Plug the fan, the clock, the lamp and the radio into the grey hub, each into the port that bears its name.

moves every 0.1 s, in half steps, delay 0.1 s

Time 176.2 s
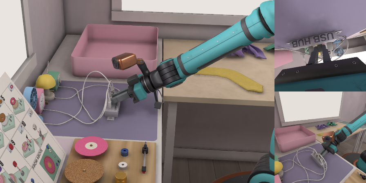C528 R483672558413550505494500400017

hold
hold
R504496497
R514492498
R529484497
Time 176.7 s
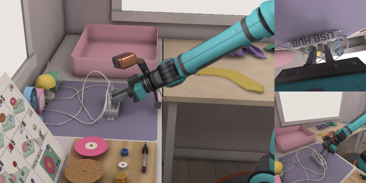C528 R483672558413549505494499400025

R549474496
R567462496
R581444496
R586428494
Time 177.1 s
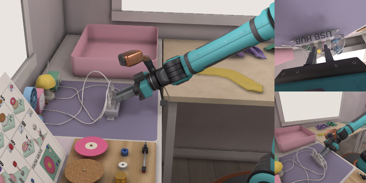C528 R489668558413549505494499400025

R579426495
R568434494
R550450499
R535464498
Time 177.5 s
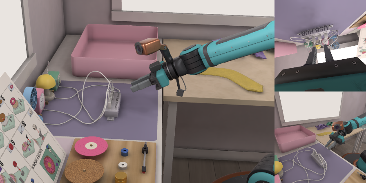C528 R502657557413549505494499400025

hold
R509490500
hold
hold
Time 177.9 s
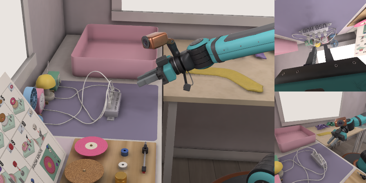C528 R507653557413549505494499400025

hold
hold
hold
hold
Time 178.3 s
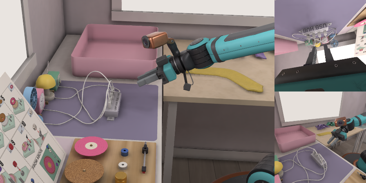C528 R507653557413549505494499400025

hold
hold
hold
hold
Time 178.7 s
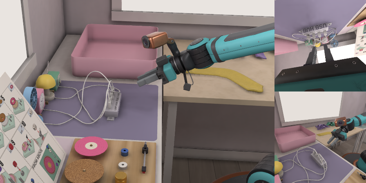C528 R507653557413549505494499400025

done
